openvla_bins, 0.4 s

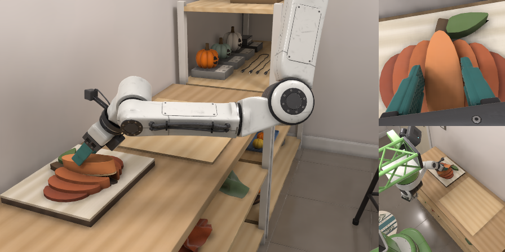R -260 69 1003, -62 59 52, 35 -37 86, 50. Base. Camera 540, -2 -92 -39

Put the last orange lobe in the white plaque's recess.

128 134 130 131 124 136 110 128 128 128
